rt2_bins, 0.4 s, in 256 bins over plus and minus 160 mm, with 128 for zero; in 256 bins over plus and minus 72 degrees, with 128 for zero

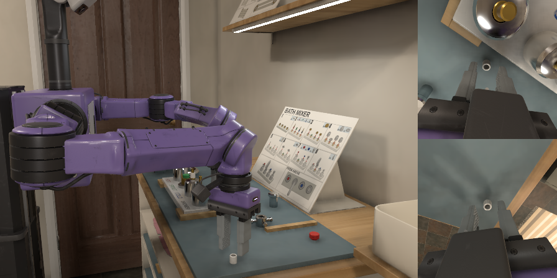R 428 -462 51, 0 1 -100, 64 -77 -1, 35. L 495 -114 50, 0 0 -100, -49 87 0, 35. Base. Camera 226 -1140 395, 22 96 -17, 98 -22 -1

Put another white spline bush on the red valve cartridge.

0 128 128 128 128 128 128 161 128 127 124 128 128 128 161 128 128 128
